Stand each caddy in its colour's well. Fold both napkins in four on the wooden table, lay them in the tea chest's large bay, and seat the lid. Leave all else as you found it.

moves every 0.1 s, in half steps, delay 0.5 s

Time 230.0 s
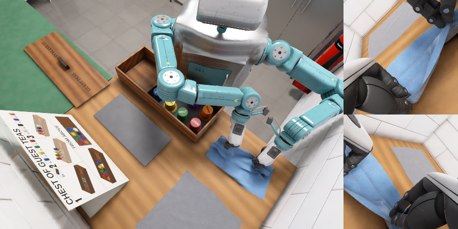C565 R566695312500600500469500405000t514543623i521550625m502549624e502644348 L597706297500600500563500578000t515458625i522448626m505451625e673662355

L492474491
L493484494
L496492495
L499498498
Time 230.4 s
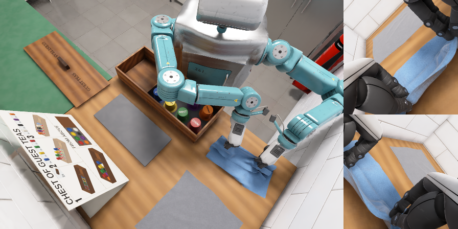C565 R566695312500600500469500405000t514543623i521550625m502549624e502644348 L596698296500600500563500578000t515458625i522448626m505451625e671661352

hold
hold
hold
R497494499500502500500 L498496496
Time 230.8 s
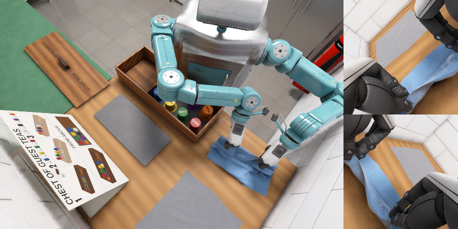C565 R566695312500600500469500405000t514543623i521550625m502549624e502644348 L594694294500600500563500577000t515458625i522448626m505451625e670661350

R496488495500504500500 L497488493
R492480492500508500500 L493480488500502500500
R490474491500510500500 L490476483
R488468488501512502500 L489472479500502500500
R485466485501512502500e500470504 L485466476
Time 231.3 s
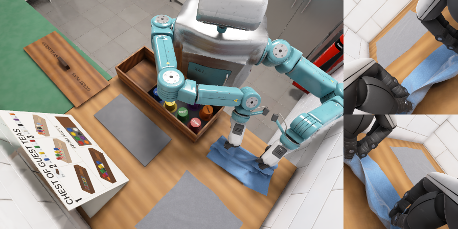C565 R566694312500600500468500405000t514543623i521550625m502549624e502643348 L594693294500600500563500578000t515458625i522448626m505451625e669661349

R485466485500512500500e501458506 L482466475498502501500
R483466481500512500500e496468506 L482468473498504501500
R483468481500510500500e495480504 L482472473
R480472480500508500500e495484502 L482474473500502500500
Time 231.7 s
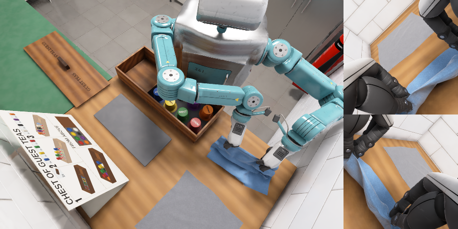C565 R564689310500600500462500408000t514543623i521550625m502549624e502641349 L592688290500600500564500577000t515458625i522448626m505451625e666662345

R480472480500508500500e495486502 L480474474
R480474478500508500500e500476504 L477474473
R480476478500508500500e497468508 L476476471
R477476477498506501500 L476476471500502500500
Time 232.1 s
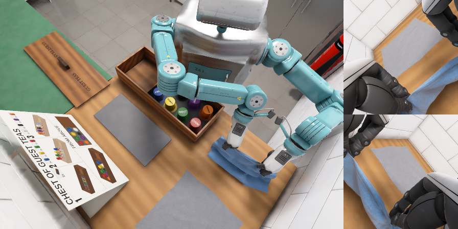C565 R561682306500600500454500411000t514543623i521550625m502548624e502634350 L588682285500600500566500575000t515458625i522448626m505451625e660661339

R476476476498506501500 L476478471
R475478474500506500500 L476478469
R475480474500506500500 L476480469
R475482474500504500500 L476482469
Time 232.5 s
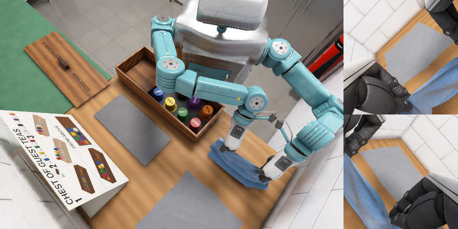C565 R556676302500600500449500414000t514543623i521550625m502548624e501629351 L584676279500600500566500575000t515458625i523448626m505451625e653659333

R476484476500504500500 L476484471
R480488478 L481488476
R486492484 L486492484
R492496491 L491496489498502501500
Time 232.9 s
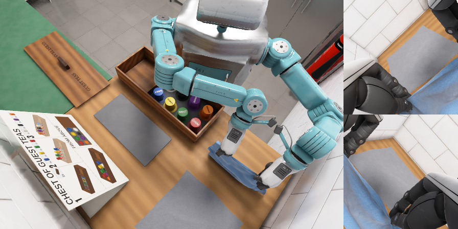C565 R551671296500600500445500416000t514543623i521550625m502548624e500627351 L578672272500600501567500574000t515458625i523448626m505451625e645657328

R496498495
L499498498
hold
hold
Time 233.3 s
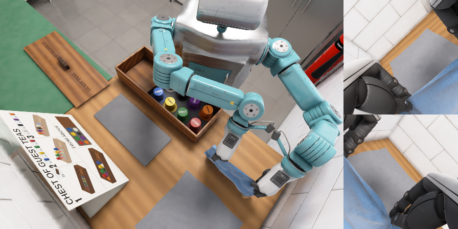C565 R547669292500600500444500417000t514543623i521550625m502549624e499627351 L574669267500600500567500574000t515458625i523448626m505451625e639655325

hold
hold
hold
hold
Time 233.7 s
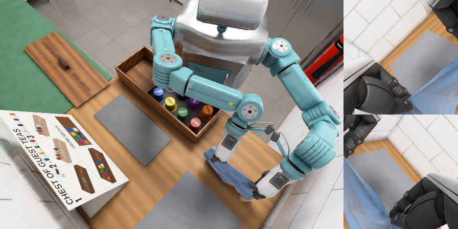C565 R546668291500600500444500417000t514543623i521550625m502549624e499627351 L573669267500600500567501574000t515458625i523448626m505451625e639655324

hold
hold
hold
hold
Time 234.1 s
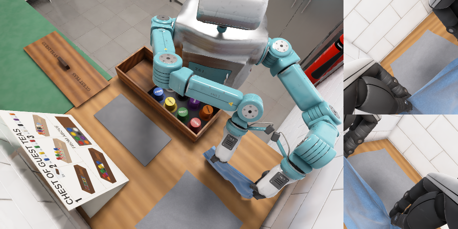C565 R546668291500600500444500417000t514543623i521550625m502549624e499627351 L573669267500600500567501574000t515458625i523448626m505451625e639655324

hold
R500504500 L500502500500506500500
R501510502 L500502500500512500500
R504516505 L500506500500520500500
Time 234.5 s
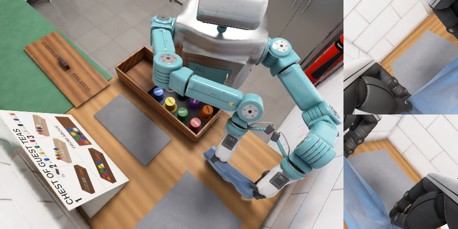C565 R546669291500600500444500417000t514543623i521550625m502549624e499627351 L573669267500600500567501574000t515458625i523448626m505451625e639655324

R504520505 L502508499500526500500
R505524507 L503512501499532498500
R507524510 L503514503501534497500
R509524511 L506514504502530499500
R510524513501500502500 L507514506500522500500
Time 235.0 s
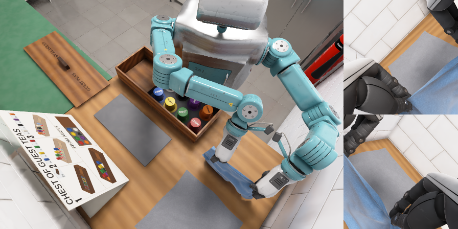C565 R547670291500600500444500417000t514543623i521550625m502549624e498628351 L573669267499600500573501568000t515458625i523448626m505451625e639656324

R513524514e504504500 L509516505500514500500
R514522516500498500500 L510518507500510500500
R514520518500498500500 L513520510500506500500
R515520520500498500500 L515520513500504500500e523506512
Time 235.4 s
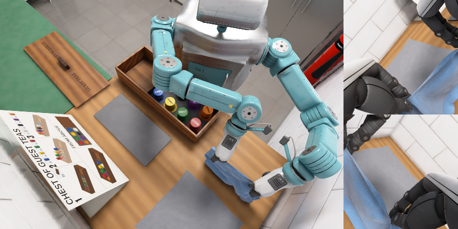C565 R548675293500600500444500417000t514543623i521550625m502548624e498630350 L574672267500600500587500549000t515458625i523449626m505451625e638657324

R515520520501496502500 L518522516
R515520520 L521524517500502500500
R515520520500496500500 L521524519500502500500
R515520520500496500500 L522524521
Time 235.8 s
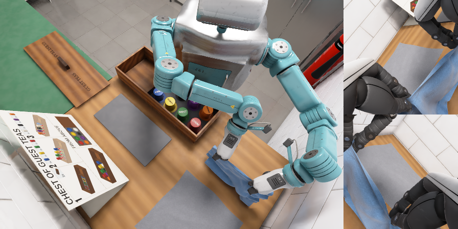C565 R552680296500600500445500417000t514543623i521550625m502548624e499632350 L575676269500600500591500542000t515458625i523449626m505450625e640660325

R515520520500496500500 L523524523500502500500
R518520521500496500500 L523524523
R515520520500496500500 L522524521
R514522518503496501500 L522524521
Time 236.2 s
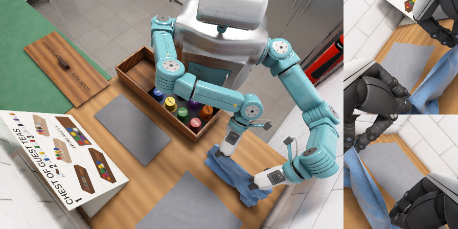C565 R555684300500600500447500415000t514543623i521550625m502548624e501633350 L579681273500600500592500540000t515458625i523449626m505450625e645662328

R514522518503494501500 L521522519
R514520518500494500500 L521522519
R514520518500494500500 L519522518
R514522518500494500500e503526497 L519524518
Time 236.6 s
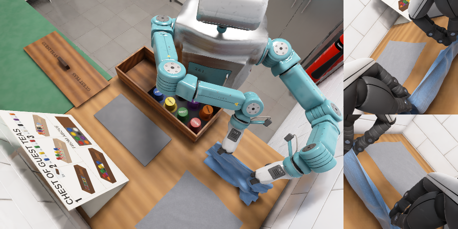C565 R559688304500600499449499414000t514543623i521550625m502549624e502635349 L583686278500600500592500539000t515458625i523449626m505450625e652665333

R514522518500494500500e503528497 L519524518502498499500
R514520518500494500500 L519522518502496499500
R515518520501494502500 L520520520500496500500
R515520520501494502500 L520522520500496500500
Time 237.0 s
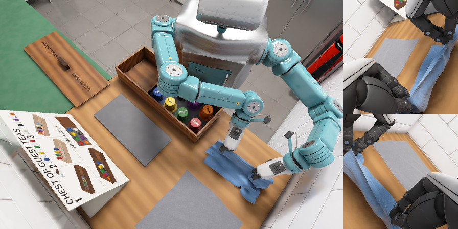C565 R562692308500600500453500412000t514543623i521550625m502549624e503637349 L587691282500600500592500539000t515458625i523449626m505450625e657666338

R515520520500494500500 L521522519500496500500
R517518519500494500500e506522499 L521522519500496500500
R517518519500494500500e506530499 L520520522500494500500
R515518520500494500500e504526500 L520518522500494500500
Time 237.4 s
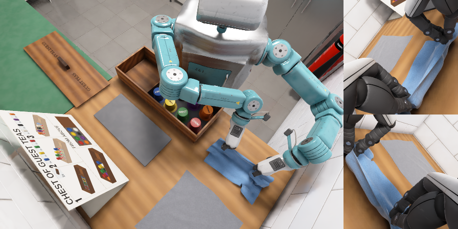C565 R565697311500600500457500410000t514543623i521550625m502549624e504642349 L591696286500600500591500541000t515458625i523449626m505450625e662667342

R515516520500492500500 L522516521500494500500
R518514521500492500500 L522516521500494500500
R517512519502494499500 L519516518500492500500
R514510516502494499500 L515512515
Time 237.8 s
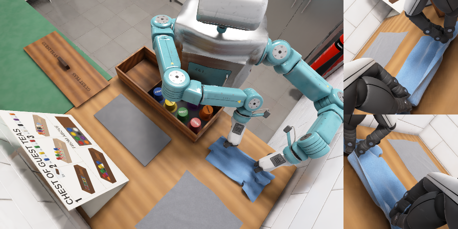C565 R569701315500600500460499408000t514543623i521550625m502549624e506646349 L595700291500600500590500544000t515458625i523449626m505450625e667667348

R509508511501496502500 L512508512502496499500
R505506507 L510504507502496499500
R502502504500498500500 L506502504
L503502501
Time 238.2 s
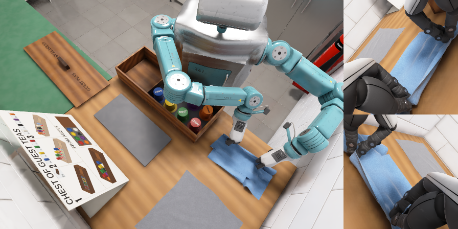C565 R572703319500600500465500406000t514543623i521550625m502549624e508649349 L599704295500600500588500548000t515458625i523449626m505450625e672664354

hold
hold
hold
hold
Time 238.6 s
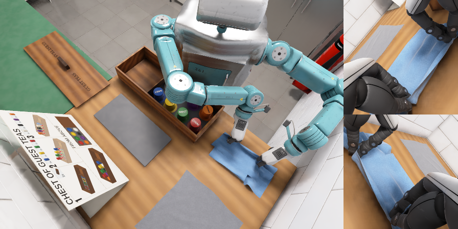C565 R573705321500600500466500406000t514543623i521550625m502549624e509649349 L601705297500600500587500550000t515458625i523449626m505451625e674662356

R500504500 L500504500
R502508499e500512500 L500506500
Re500514500
R500502500 L500502500
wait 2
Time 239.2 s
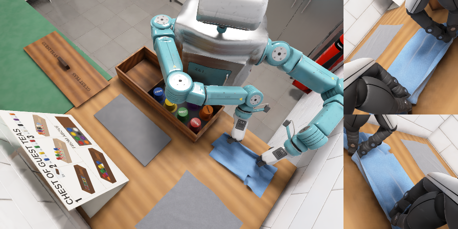C565 R573705321500600500467500406000t514543623i521550625m502549624e509650349 L601706297500600500587500550000t515458625i523449626m505451625e674663356

Rt506530483i497479488m503492495 Lt505464480i496526486m500511493
Rt503512494i499494496m502502499 Lt502484492i498510495m499499498
Rt501491500i500513501m501514501 Lt501507499i499490500m499486500
Rt501483502i500516501m500515501 Lt500516500i499485500m500483501
Rt502480502i499517500m500516501 Lt501519500i498482499m500484500
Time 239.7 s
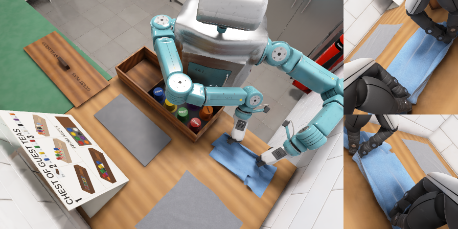C565 R574706321500600500467500406000t514543623i521550625m502549624e509651349 L601706297500600500587500550000t515458625i523449626m505451625e674663356

Rt500487502i499509500m500508501 Lt500514500i499490499m500492500
Rt500495501 Lt500505500i500497499m500498500
Rt499500500i500499500 Li500501500
Rt500501500i500499500m500499500
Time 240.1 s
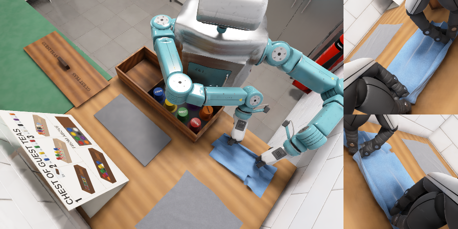C565 R574706321500600500467500406007t515538623i522559626m504560625e509651349 L601706297500600500587500550006t515462624i522441626m504439625e674663356

Lt500499500
hold
hold
R500494500 L500494500
R500488500 L500488500
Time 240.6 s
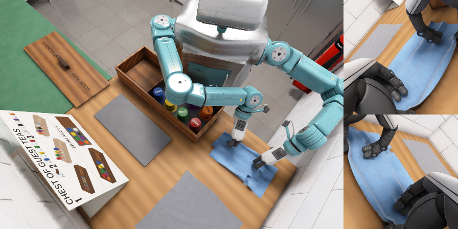C565 R574706321500600500467500406026t515526625i521567625m504567625e509651349 L601706297500600500587500550027t515474624i521432625m504432625e674663356

R499482498 L500480500
R499478498 L500476500
R497474499 L500474500
R497472499 L500474500
R496476495500502500500 L500474496500496500500
R492480492500504500500m500501500 L500476489500492500500
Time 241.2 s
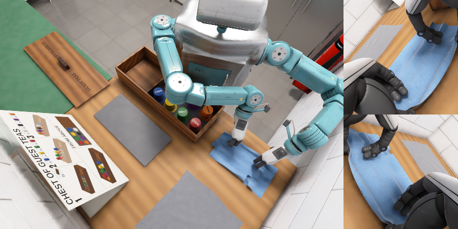C565 R574703320500600500467500406026t515526625i521567625m504567625e509650349 L601704297500600500587500550027t515474624i521432625m504432625e674662356

R487480486500508500500 L501480482500488500500
R483482481500510500500t500499500i500501500 L500482476500484500500t500501500i500499500m500499500
R480484478500514500500e494476501 L500484470500478500500
R477486477500516500500i500502500m500501500e496464502 L498486466500476500500
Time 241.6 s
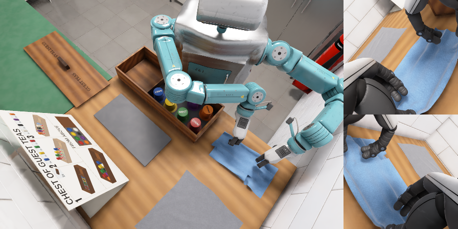C565 R573698320500600500466500406026t515526625i521567625m504567625e508648349 L601698297500600500586500551027t515474624i521432625m504432625e673661355

R480490478500514500500t500499500 L498488466500476500500t500501500m500499500
R482494479500512500500 L498492470498480501500
R484496483500510500500 L498496477498484501500
R489496490500508500500 L500498485499488498500
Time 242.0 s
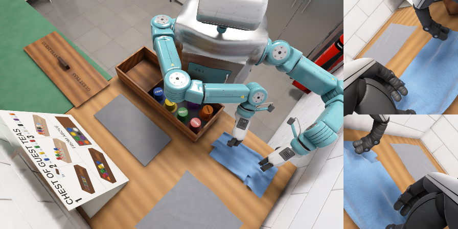C565 R570694316500600500460500409028t515525625i521568625m504568625e507645349 L601694292500600500580500561028t515475624i521432625m504432625e671662353

L500500491
R499500498 L500500496500498500500
L500500500
hold
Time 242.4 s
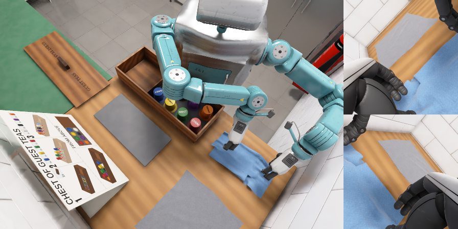C565 R566692312500600500451500413030t515525625i521569625m504569625e506642349 L600692285500600500570500572029t515475624i521431625m504431625e669663349

R499500498 L497500499
R495502489500504500500 L491500489
R489504479500510500500t500501500i500499500 L480502478e481504478
R484508468500514500500 L468506468t500499500m500501500
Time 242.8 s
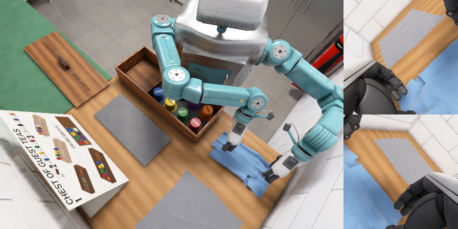C565 R565692311500600500450500414030t515525625i521569626m504569625e506642349 L600692284500600500567500574029t515475624i521431625m504431625e668664348

R480512461500516500500 L463510461
R480516461500516500500 L464514463498500501500
R483520466500516500500 L468520468
R486528473500512500500 L473528475
R489536479498510501500 L479534481
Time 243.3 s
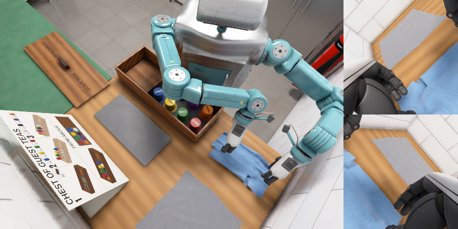C565 R563693308500600500446500416029t515525625i521569625m504569625e507643349 L597693281500600500567500574029t515475624i521431625m504431625e664665344

R492532486498508501500 L486534489
R497524493 L493528494
R499512498 L497516497
hold
